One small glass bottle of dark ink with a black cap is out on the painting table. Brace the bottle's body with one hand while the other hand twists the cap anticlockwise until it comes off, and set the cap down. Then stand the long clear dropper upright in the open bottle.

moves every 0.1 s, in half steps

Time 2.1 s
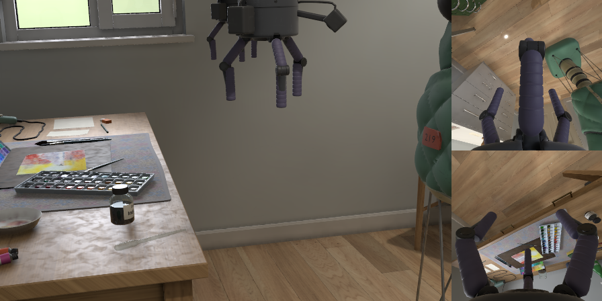C514 R506532607500600500519500402102e583431625 L514534459500600500481500598102e595442472

R502496500 L502496500
R502502500 L502500500
R502512500e494520498 L502512500e494520500
R502528500e494536498 L502528500e494538500
R504544502e494550498 L502546502e494552500
R504556500e492556499 L502556502e492558499
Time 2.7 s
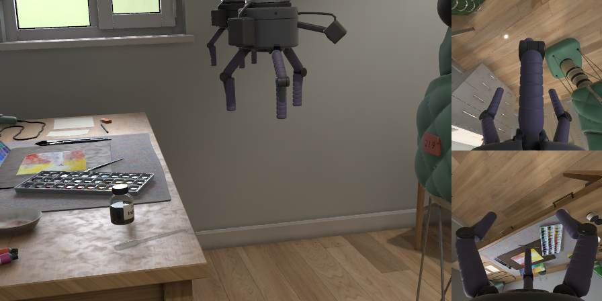C514 R506537607500600500519500402102e582436625 L514539459500600500481500598102e595447472

R502558500e492558499 L502556500e494558498
R502556500e492558499 L504554500e494560498
R502548502e496556498 L502548500e496558500
R502546502e496554498 L502546500e496556500
R502544502e496552498 L502544500e496554500
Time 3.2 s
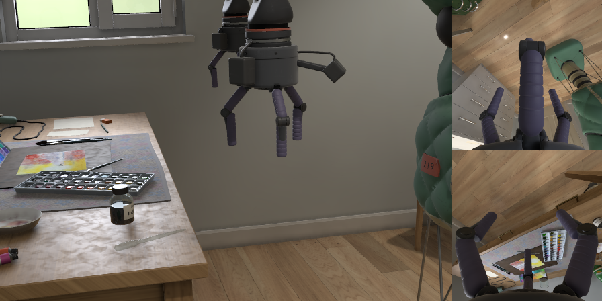C514 R506550607500600500519500402102e582448625 L514552458500600500481500598102e595459472

R502544500e494552498 L504546502e496554500
R502546500e494554498 L502546500e496556500
R502546500e496554498 L502546500e496556500
R502538500e498550498 L502538500e498552502
R502522500e500538498 L502522502e498538502
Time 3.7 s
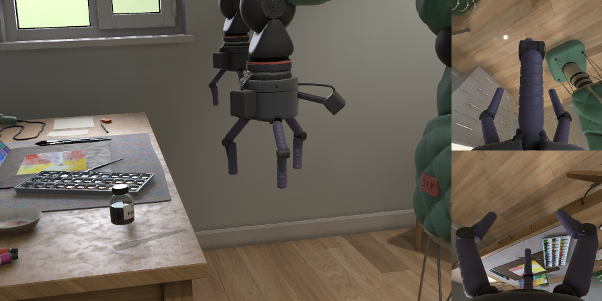C514 R506561607500600500519500402102e582459625 L514563458500600500481500598102e595470472

hold
L502498500
hold
hold
hold
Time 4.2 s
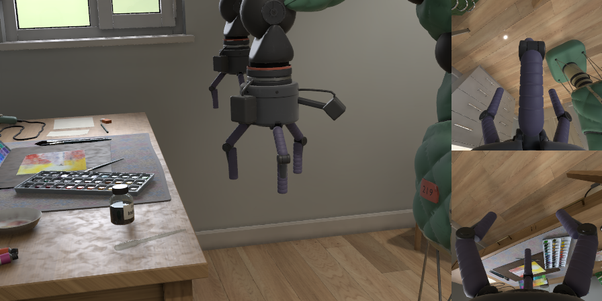C514 R506562607500600500519500402102e583461625 L514564458500600500481500598102e595472472

hold
R495500490500508500460 L491500515504496504462
R486502479500520500460 L476502534511490507500
R469506458500540500460 L454508561519480513500
R456510441500558500500 L436512585527472518500
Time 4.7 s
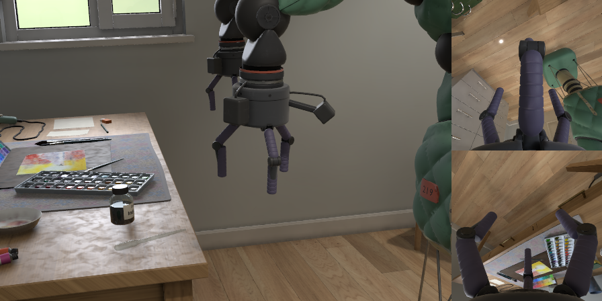C514 R502563603501600500503500400098e580463623 L508565466495600507473492596101e594473473

R445514428500572502500 L423516600534468522500
R442516420500578502460 L417516606536466524500
R440516416500582502472 L416516608536466526500
R440516416500582502500 L414514610536464526500
R440516418500582502500 L414514608538464525500
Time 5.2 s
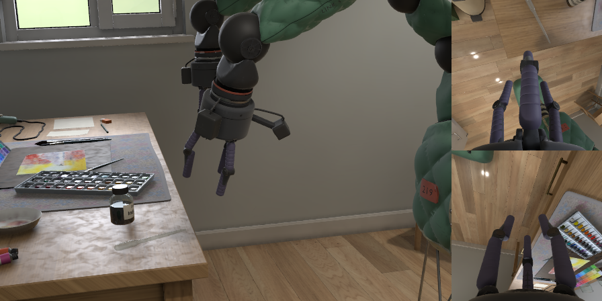C514 R488567584500600500444501417046e567473611 L489569490473592529454461580064e587478478

R438516418500582502500 L414512608538464525500
R438516416498582502500 L416512608538464525500
R440516416498582502500 L415512606536464526500
R442516420500578502500 L417514606536466526500
R447514428500572502500 L421512598534466526500
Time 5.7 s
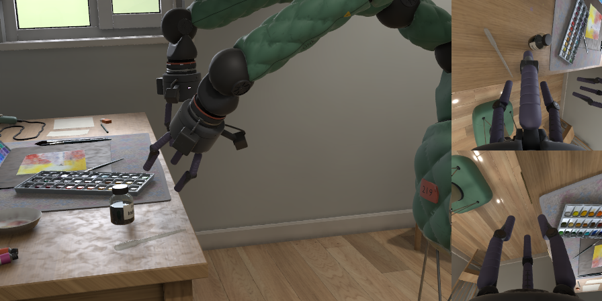C514 R474571566500600500406500467046e556489596 L469573514447574541446433551064e580485485

R460512443500556502500 L437508579528472520500
R473506462500540502500 L456504553519480515500
R489502481 L478500530511490509500
R497498492498508500500
hold
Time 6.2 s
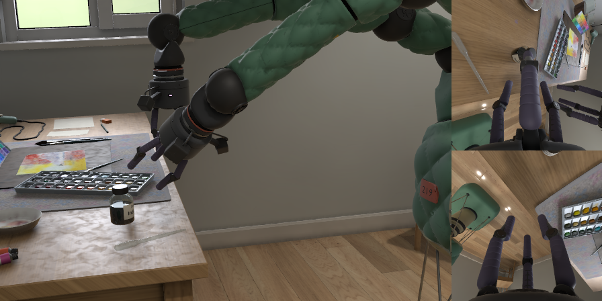C514 R469573559500600500401500490046e552500587 L461574523437565543446424536064e576491490

hold
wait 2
L502496500
R504494502
R506494502
hold
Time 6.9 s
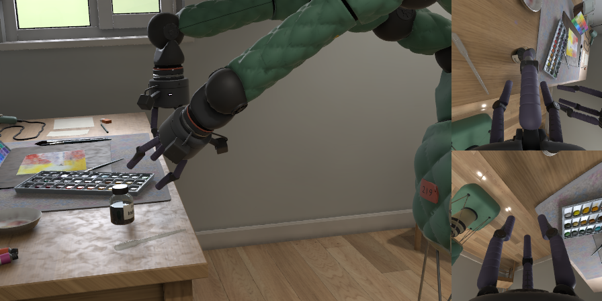C514 R469573559500600500401500490046e552500588 L461574523437564543447424536064e576491490

hold
hold
L498508504
L492522507
L485546513
L479562518
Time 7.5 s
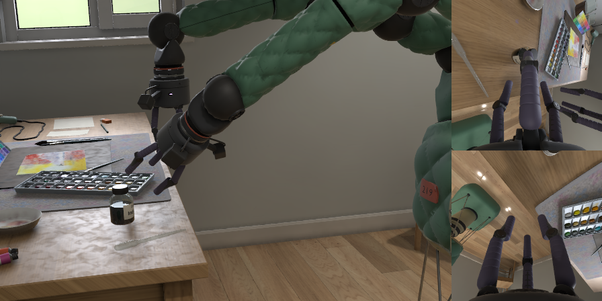C514 R469572559500600500401500489046e552500588 L459578524437565543447424536064e574495491

L475570522
L473568522
L473554522
L475538520
L475522520
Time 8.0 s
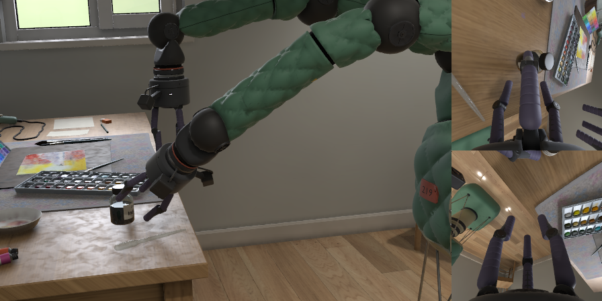C514 R469573559500600500401500489046e552500588 L453593529437565543447424536064e568509496

L479512518
L483506513
R504496500 L491502509
L496500504
hold
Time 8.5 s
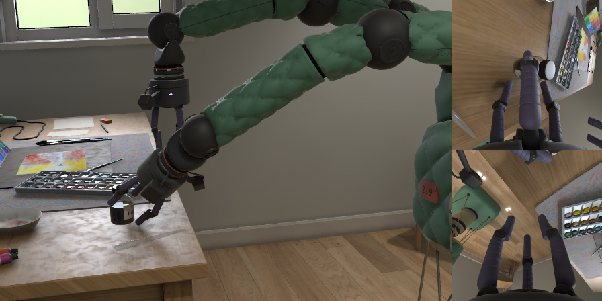C514 R469572559500600500401500489046e552500588 L449595531437565543447424536064e565515499

hold
L502500502500500500460
L502502502500500500460
L502502502502500500460
hold
hold
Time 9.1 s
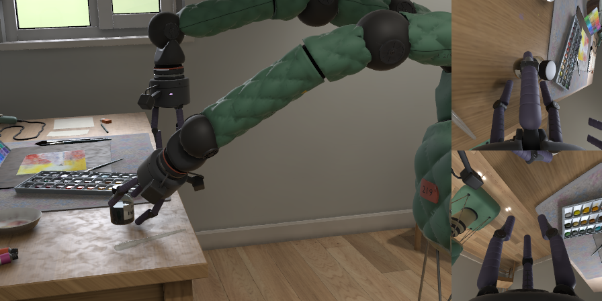C514 R470572559500600500401500489046e552500588 L449596532437565543446424536057e565516499

L502496500500500502460
L502496500500500502460
L502498500498498502460
L504498500498500500460
L504498500500500500500
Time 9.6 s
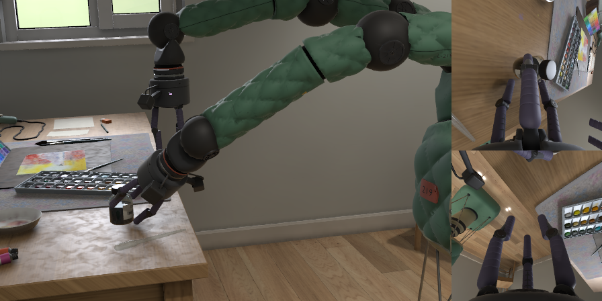C514 R469572559500600500401500489046e552500588 L448596532436564543447423536054e565516499

hold
hold
hold
hold
hold
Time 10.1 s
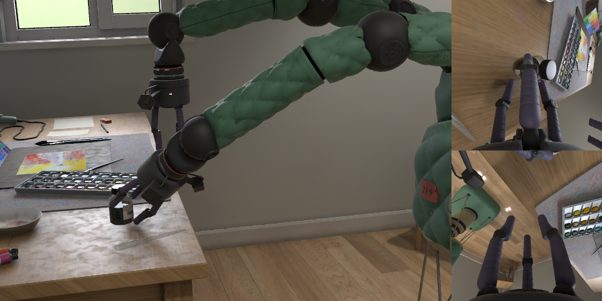C514 R469572559500600500401500489046e552500588 L448596532436564543447423536054e565516499

L506494502
L508492505
L517488511498502500500
L523484518500506500500
L538482529500514500500
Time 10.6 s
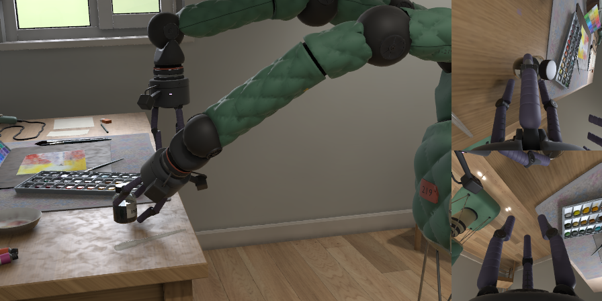C514 R469572559500600500401500489046e552500588 L451595533437565543447424537054e566513499

L553486540500524500500
L568494551500530502500
R502500500 L572496557500534502500
R500506496 L572498557502534500500
R497516490 L564498550502532500500
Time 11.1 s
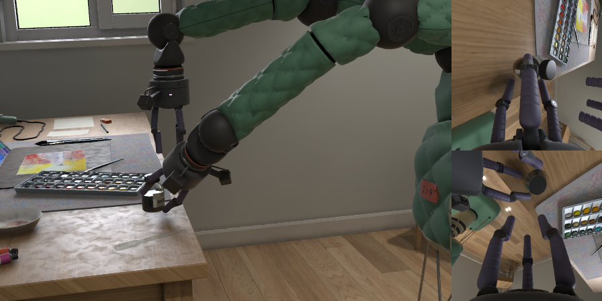C514 R469573559501600500401500489046e552501587 L464594545448564556457424548054e569506499

R495526484 L547502537502524500500
R495534480 L532504522500514500500
R495536482 L515504511500506500500
R497534486 L506502504
R500530494500500502500
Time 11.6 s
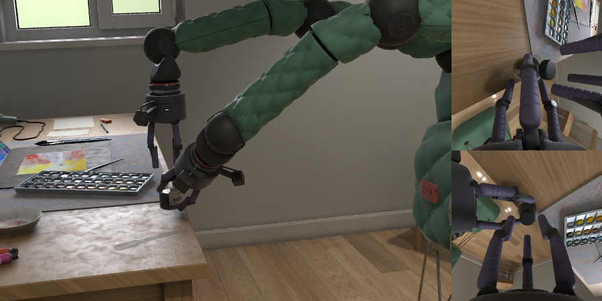C514 R467581555501600500401501489046e550509583 L471596550455564562462423552054e569506499

R502526498
R504520502
R504514502
hold
R504500500
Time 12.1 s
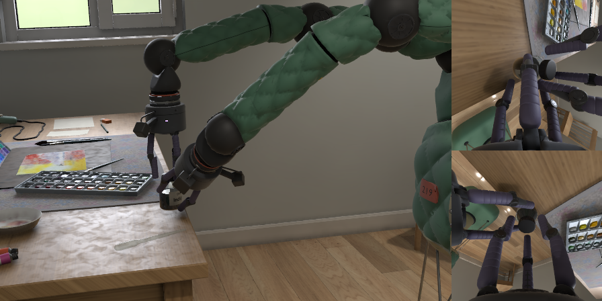C514 R467586555500600500401500489046e549512583 L470596550455564562462423552054e569506499

hold
hold
hold
L504496500
L506494500
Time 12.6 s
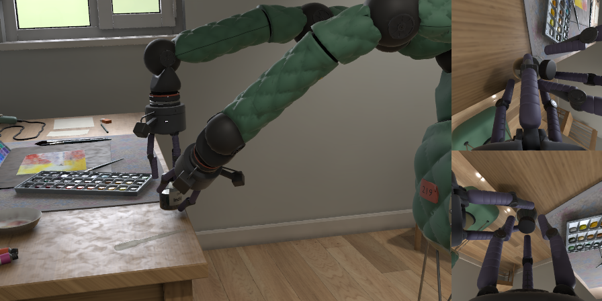C514 R467586555500600500401500489046e549512583 L471596550455564562462423552054e569506499

hold
L504494500
hold
hold
hold
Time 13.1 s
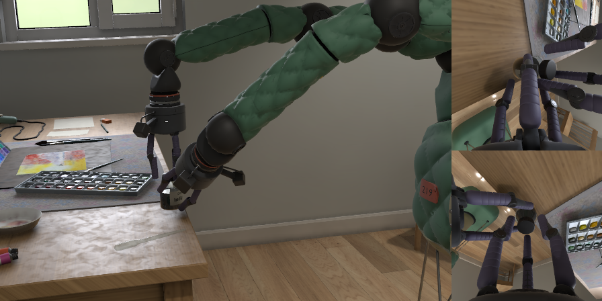C514 R467586555500600500401500489046e549512583 L471595550455564562462423552054e569505499

hold
hold
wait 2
R504498500500498500460
R504498500500494500460
R504496502500490500460
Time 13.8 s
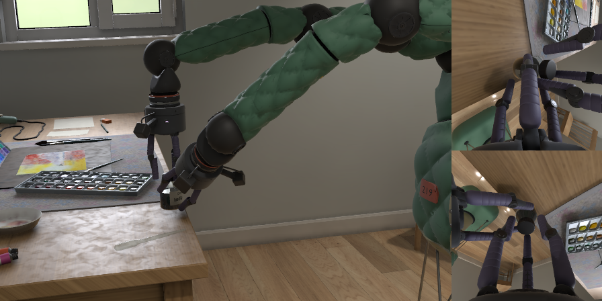C514 R467586554500600500401500487038e549512583 L471595550455564562462423552054e569505499

R504494502500484500460
R504494502500472500468
R506496502500454500500 L504496500500502500500
R506496502500420502500
R504496502500390502500
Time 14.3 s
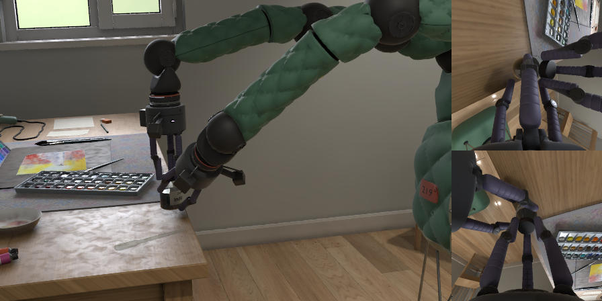C514 R467586555500600500412500452031e549512583 L471595550455564561462424552054e569505499

R504494502500372500500
R504494502500368500500
R504496502500366500500
R504494502500366502500
R502494502500366502500
